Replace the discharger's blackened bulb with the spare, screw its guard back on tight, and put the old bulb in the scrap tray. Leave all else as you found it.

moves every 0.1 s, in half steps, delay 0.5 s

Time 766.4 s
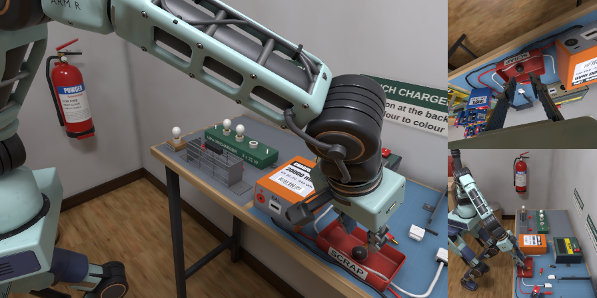C529 R562585331544585529445500583035e449495328

R416498605495494503500
R417498601495496503500
R415498600497496505500
R415498602497494505500
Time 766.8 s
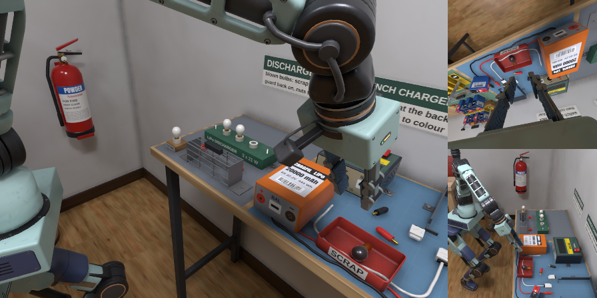C529 R553564336542586528442502581035e439487334

R417498601495494505500
R417498601495494505500
R417498603497494505500
R415498602497494505500
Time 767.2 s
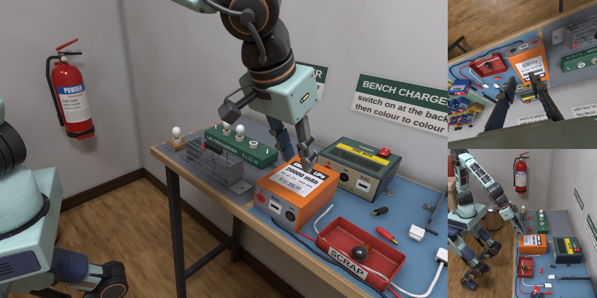C529 R534562358539588526439504579035e422477345

R415498602495494505500
R418502599495496503500
R421512594497496503500
R427518587494496509503
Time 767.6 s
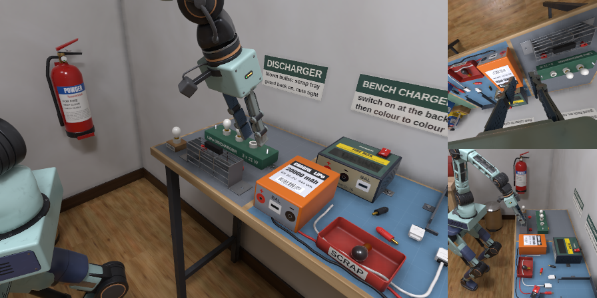C529 R518562378536590524436505577035e407473352

R437524573490496516500
R442528566486498521505
R446534561485500525500
R446538559485500527500
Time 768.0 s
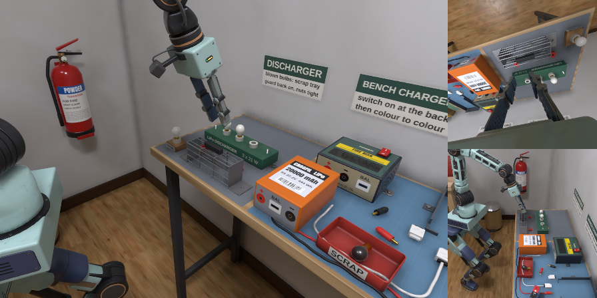C529 R497562403533592522433507574035e396473355

R447542555483500527503
R455538549486500521504
R466528537490500516500
R478516521493500511500e540514514
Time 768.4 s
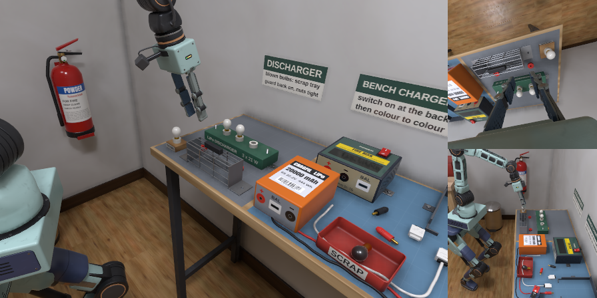C529 R483566419525595517431506572040e401473357

R492508508
hold
hold
hold
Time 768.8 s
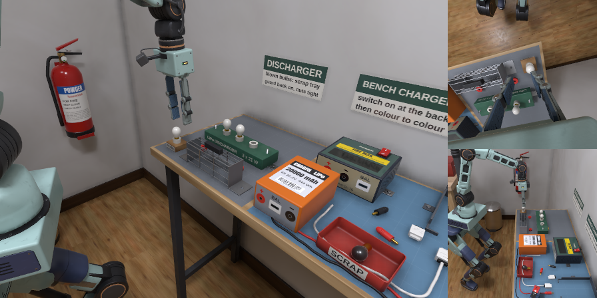C529 R471575433505600503430501572045e418477363

R500512502
R497524503
R498532501
R498532500
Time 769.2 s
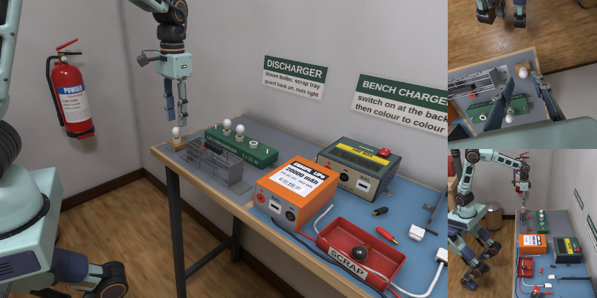C529 R468578435500600500430500572045e423478365

R500530500
R500524500
R500514500
R500506500
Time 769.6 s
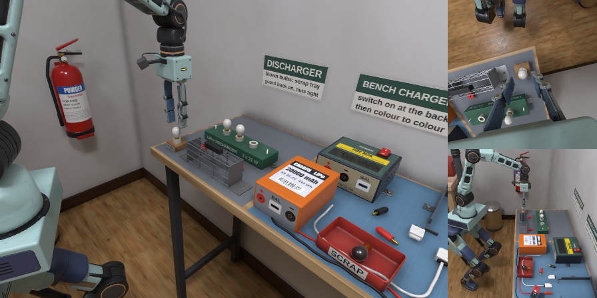C529 R467580436500600500430500572046e424479366

hold
R500500500500500500474
hold
hold
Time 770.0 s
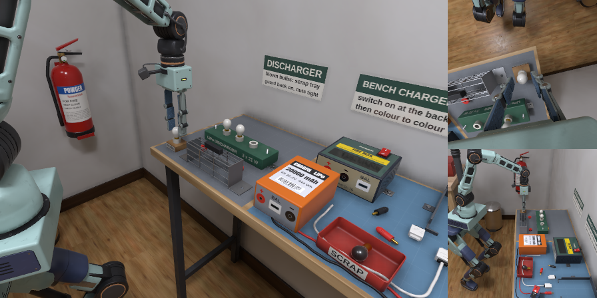C529 R467586436500600500430500572045e426480367

hold
hold
hold
hold
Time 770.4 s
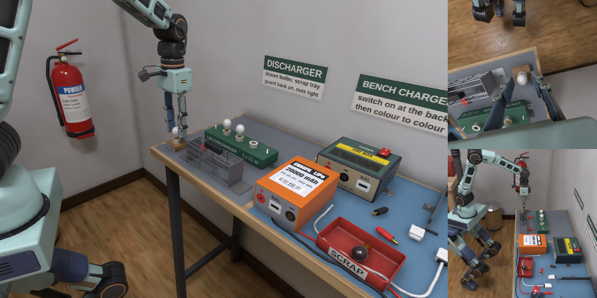C529 R467588436500600500430500572045e426480367

R500500500502500500494
hold
hold
hold
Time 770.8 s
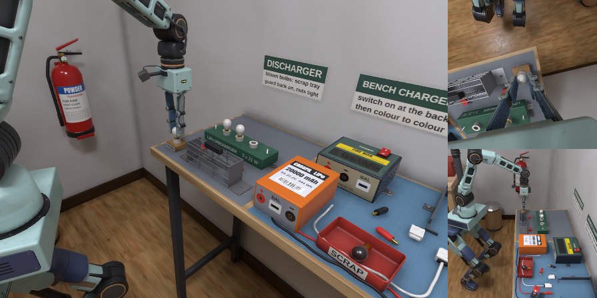C529 R467587436500600500430500572025e426480367

hold
hold
R500486500
R500474500
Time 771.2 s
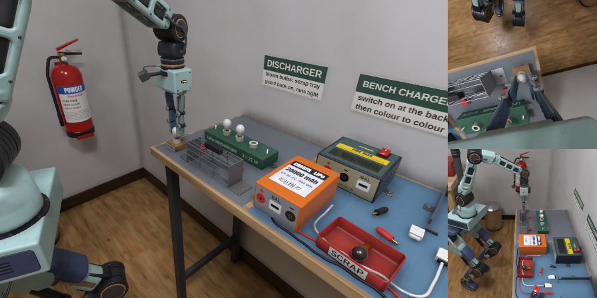C529 R467587436500600501430499572024e426480367

R500464500
R500460500
R500458500
R500466500
R500480500
hold
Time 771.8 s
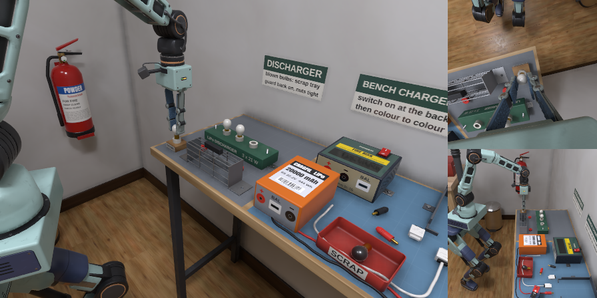C529 R467585436500600501430499572024e425479366

hold
hold
R518494494
R538486487
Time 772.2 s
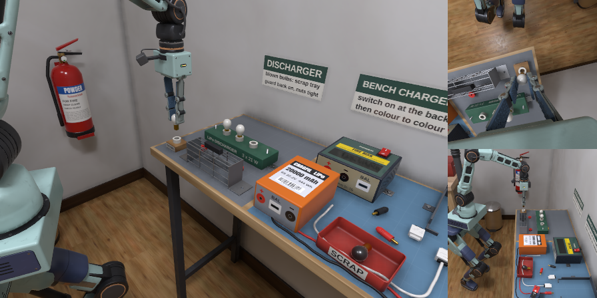C529 R467576436500600501430499572024e422478365

R563478481
R582474475498500500500
R593476474
R599480475
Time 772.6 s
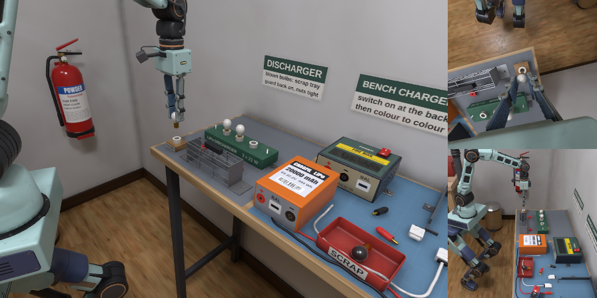C529 R468575436500600501430499572024e421478365

R594488478
R589496483
R588504485
R585508488
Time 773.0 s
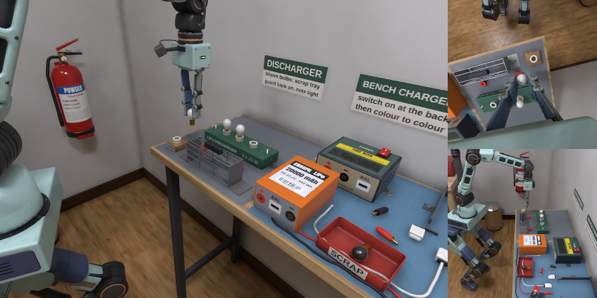C529 R483570431500600500430500572024e427480365

R587512491
R582514494
R565512494
R547508495
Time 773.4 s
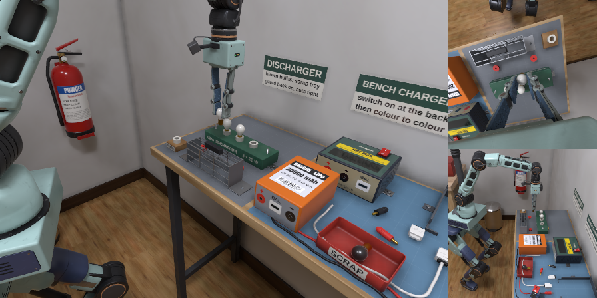C529 R503568427499600500430500572024e439486366

R523504498
R506502500500500500500
hold
hold
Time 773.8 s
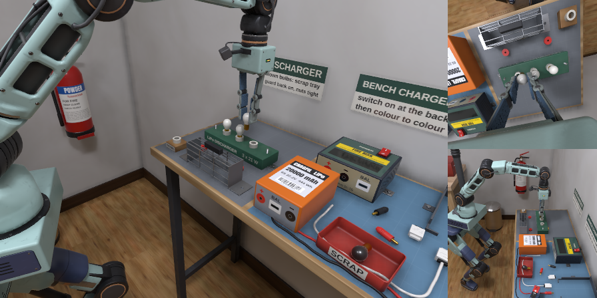C529 R522571424500600500430500572024e452496369

R500512500
R498526500
R500534498
R500534498
R500528500e506504491
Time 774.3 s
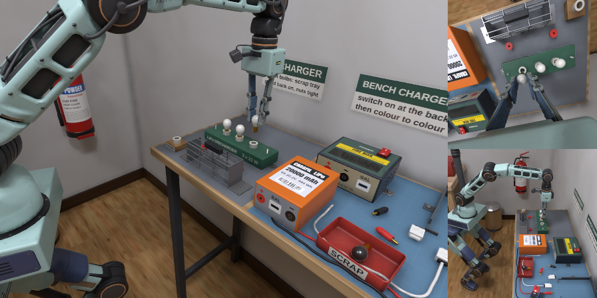C529 R526571424500600500430500572024e456500371

R500522500
R500518502
R500516500
R500510498
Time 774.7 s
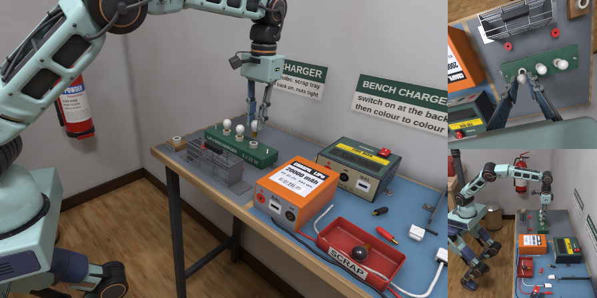C529 R526576424500600500430500572024e456501371

hold
hold
R500498500
hold
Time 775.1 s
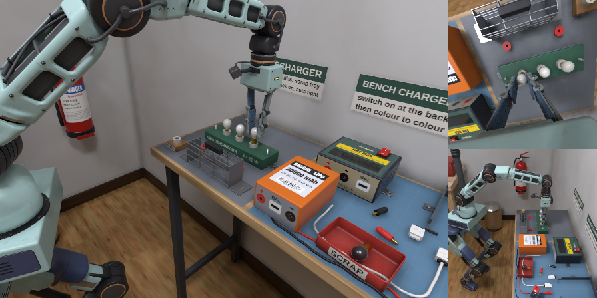C529 R526581424500600500430500572024e457502370

hold
R500506500
R500512500
R500516500
R500518500
R500524500
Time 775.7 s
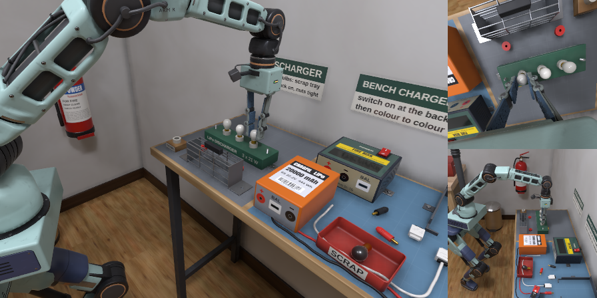C529 R526583424500600500430500572024e457502370

R500528500
R502528499
hold
hold
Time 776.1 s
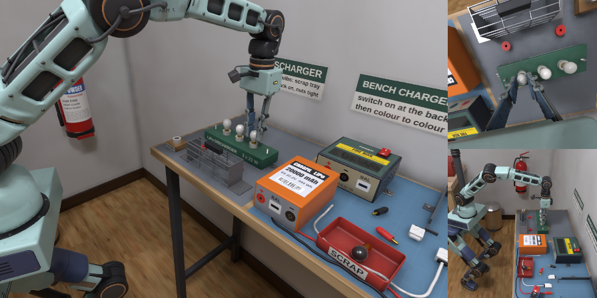C529 R526583424500600500430500572024e458502370

R502520500
R502512500
R500504498
R500496498
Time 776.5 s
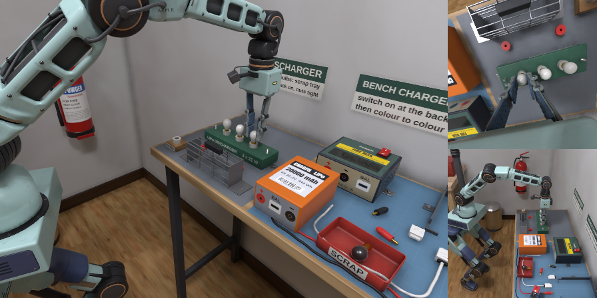C529 R526584424500600500430500572024e458502370

hold
hold
R500500500
hold
hold
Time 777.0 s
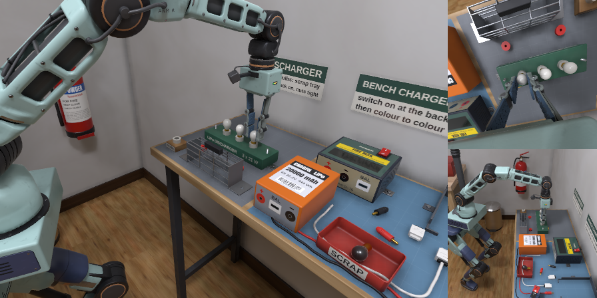C529 R526584424500600500430500572024e457502370

hold
R500500500500500500518
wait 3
R498498500
R500484500
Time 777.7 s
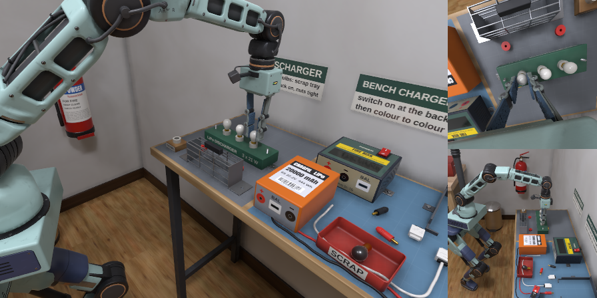C529 R526584424500600500430500572024e457502370

R500466500
R495454497502500499500
R484452488505500495509
R467464473509500490500
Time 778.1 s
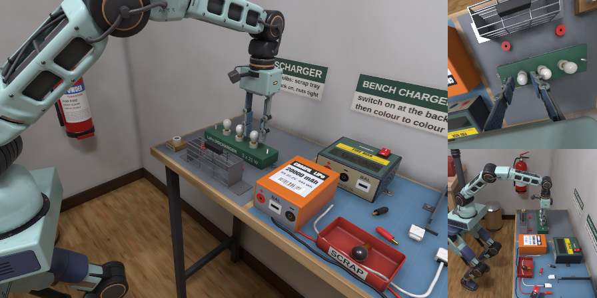C529 R526584424500600500430500572043e457501370

R448486460514500487515
R437500455516500483500
R437504455516500483508
R435506455516498483500
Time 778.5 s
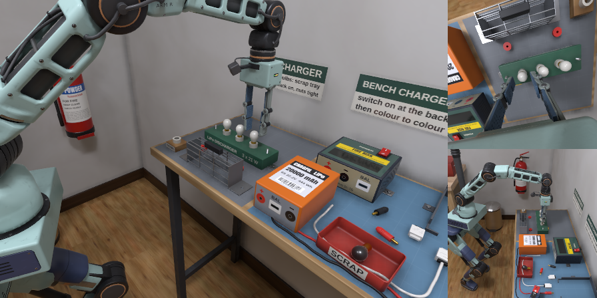C529 R525577424500600501430500572043e456500369

R435506453516498485508
R437504455516500485500
R438506458516500485504
R450506463513500489500
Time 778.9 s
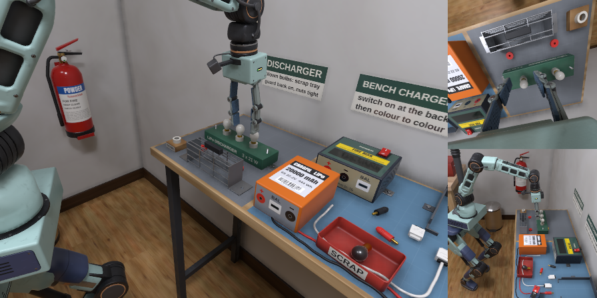C529 R516573416511599510430500572059e439485358

R466504473508500492500
R483502487505500497500
R493500496
hold
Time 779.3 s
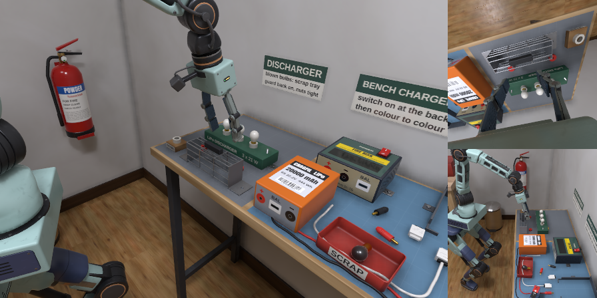C529 R503573407522595521430500571072e413474353

hold
hold
hold
R505516505
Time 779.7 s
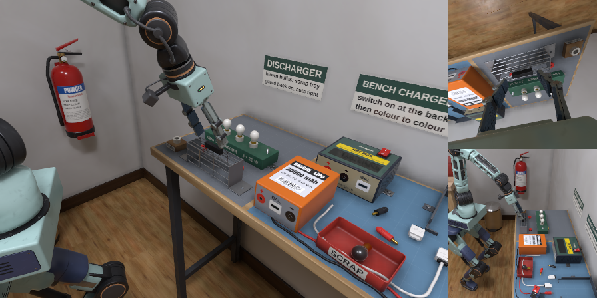C529 R494574400531590530430500572076e397472355

R510532511
R512538511
R510532511
R504518507
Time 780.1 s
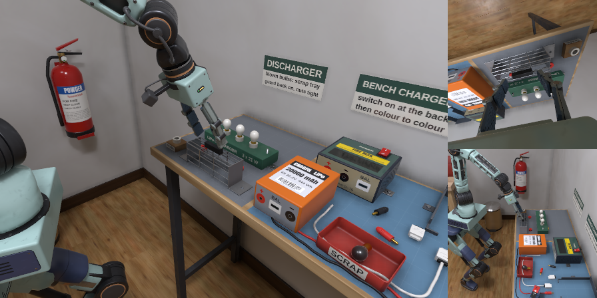C529 R494574400530591530430500572076e397472355

hold
hold
R500500500500500500479
hold
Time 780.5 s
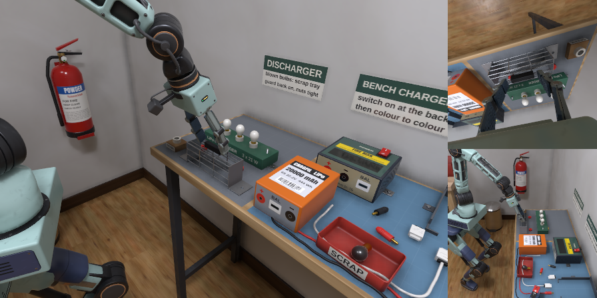C529 R495580401530591530430500572076e403473354

hold
hold
hold
hold
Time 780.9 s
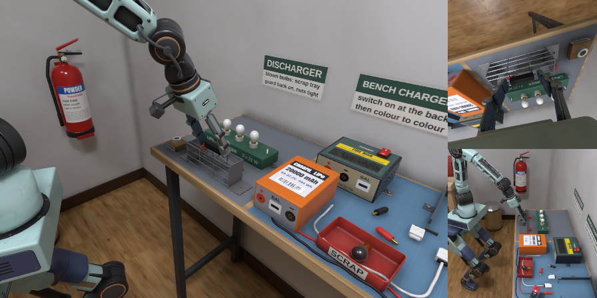C529 R496582402530591530430500572076e405473353

R500500500500500500495
hold
hold
hold
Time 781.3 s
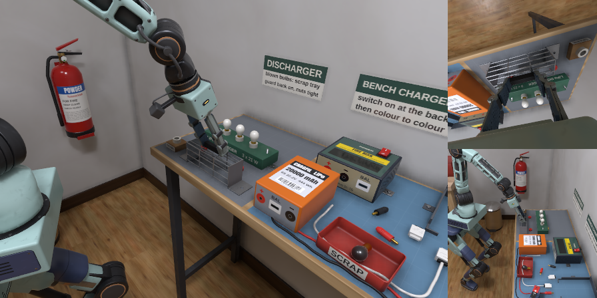C529 R496582402530591530430500572059e405473353

hold
R500480500
R500458500
R500436500
R502422500
R505416505
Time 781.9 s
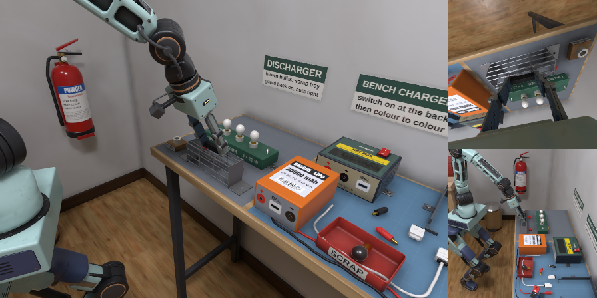C529 R496582402530591530430500572059e405473353

R511422515
R524440537
R535462556
R543484566
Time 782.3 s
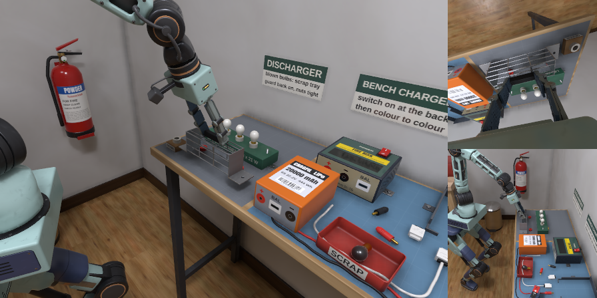C529 R496571402530591530430500572059e400473354

R546492571500500498500
R544496573
R544498573e582522500
R540508564
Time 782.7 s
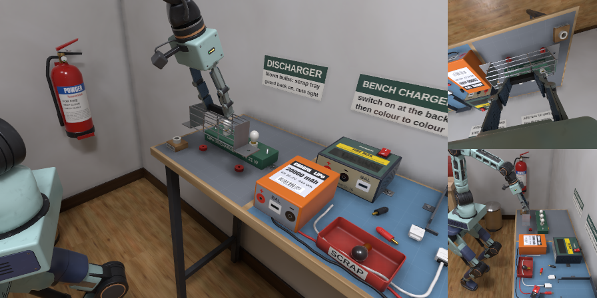C529 R498557406530591529430500572059e398472355

R534520552
R519536530
R506550510
R500550500
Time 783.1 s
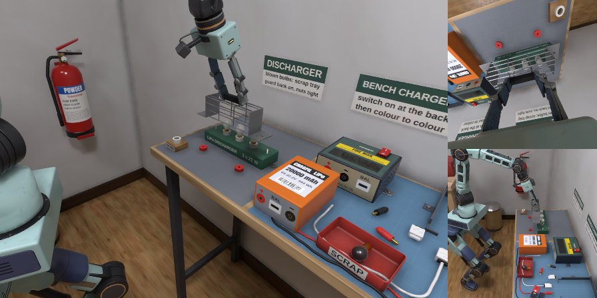C529 R509555424530591529430500572059e415475354

R498542500
R498522500
hold
hold
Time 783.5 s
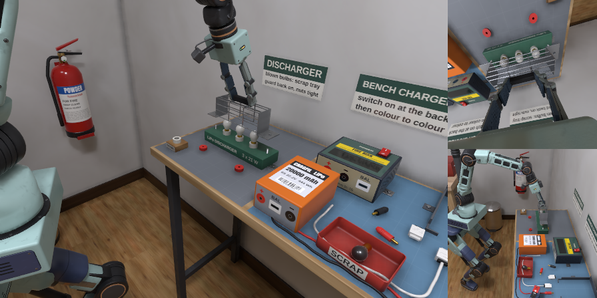C529 R515560433530591529430500572059e429480356

hold
R500500500
R500504500
R500508500
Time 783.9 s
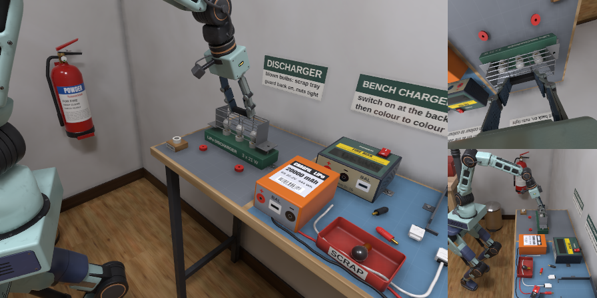C529 R515568433530591529430500572059e431481356

R498510500
R498510500
R498512500
R500512500
R500512500
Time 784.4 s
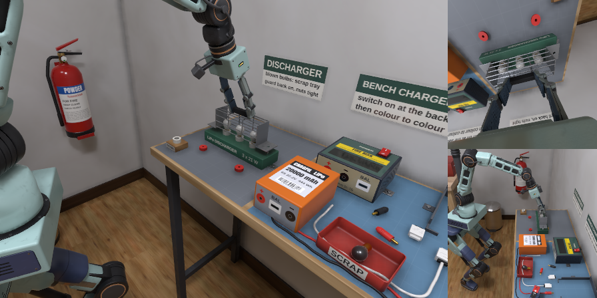C529 R515569433530591529430500572059e431481356

R500510500
R500510500
hold
R500500500
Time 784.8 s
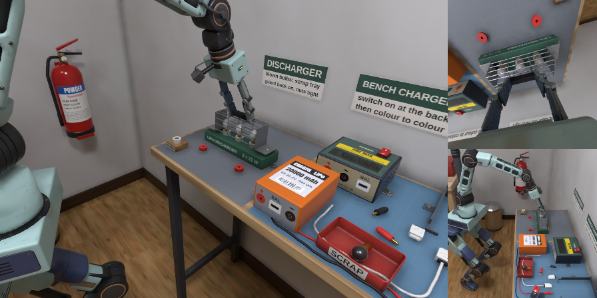C529 R515572433530591529430500572059e431481356

hold
hold
hold
hold
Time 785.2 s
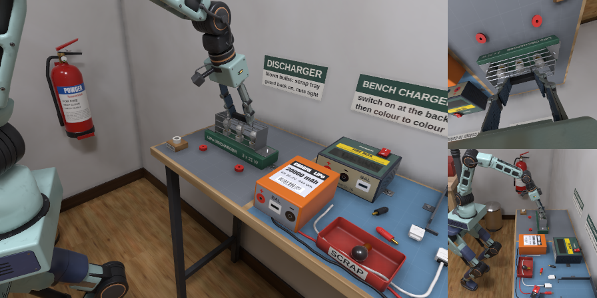C529 R515573433530591530430500572059e432481356

hold
R500500500498500500513
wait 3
R497492497
R492476492
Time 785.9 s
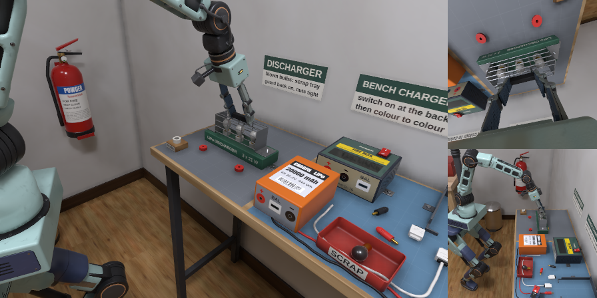C529 R515573433530591530430500572059e432481357

R480466481498494500500
R465468467492476500500
R454480453487458503500
R453498441481442503500
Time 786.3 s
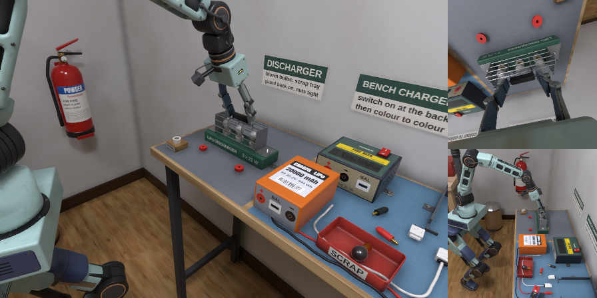C529 R515573433530591529430500572072e432481357

R469516435476432504500
R497532431474428504500
R522542429474426504500
R535546433474428504500
